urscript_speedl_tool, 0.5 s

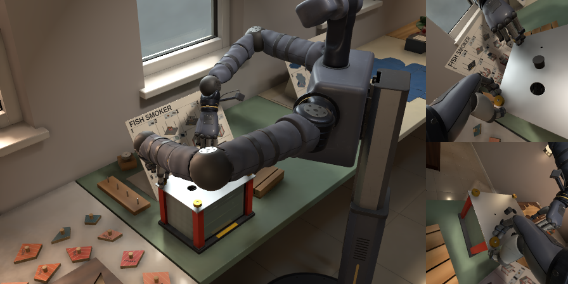R -12 878 1355, 0 100 0, -9 0 -100, 33, tips 15 23 124, 24 71 125, 6 71 125, -10 40 66, -21 39 59. L -167 879 1200, 1 100 -1, -4 -1 -100, 33, tips 14 -23 125, 24 -71 126, 6 -70 125, -10 -40 66, -21 -39 59. Base. Camera 1062, -1 53 85, 100 1 0

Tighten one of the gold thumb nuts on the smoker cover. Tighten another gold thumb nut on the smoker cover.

speedl(in_tool([0.000, -0.001, -0.001, 0.00, 0.01, -1.19]), a=5) # right
rq_move(168) # right
set_thumb([0.000, 0.000, 0.000]) # right
set_index([0.000, 0.000, 0.000]) # right
set_middle([0.000, 0.000, 0.000]) # right
set_ring([0.000, 0.000, 0.000]) # right
set_little([0.000, 0.000, 0.000]) # right
speedl(in_tool([0.003, 0.000, 0.001, 0.00, -0.01, -1.18]), a=5) # left
rq_move(169) # left
set_thumb([0.002, 0.000, -0.002]) # left
set_index([0.000, 0.000, 0.000]) # left
set_middle([0.000, 0.000, 0.000]) # left
set_ring([0.000, 0.000, 0.000]) # left
set_little([0.000, 0.000, 0.000]) # left
set_base([0.000, 0.000, 0.000])
